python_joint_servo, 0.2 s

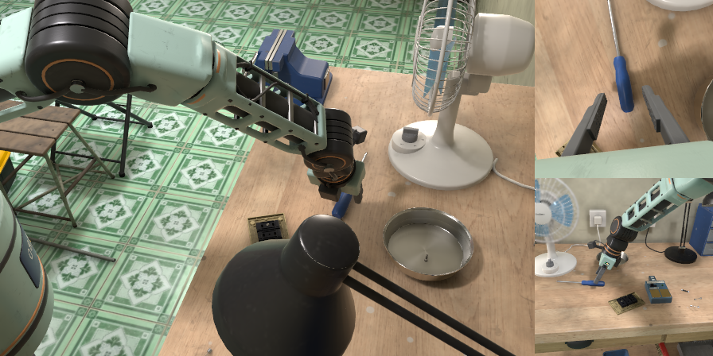R joints 37 63 23 76 5 31 111, 709 -208 40, 34 25 -91, 59 -81 0, 51. Torso joints 249. Camera 269 -782 775, 32 65 -69, 87 -49 -5
arm.servo_j([0.652, 1.106, 0.397, 1.331, 0.085, 0.549, 1.939])
arm.gripper.move(0.051)
torso.move(0.249)

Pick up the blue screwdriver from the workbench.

arm.servo_j([0.649, 1.147, 0.393, 1.318, 0.085, 0.521, 1.924])
arm.gripper.move(0.032)
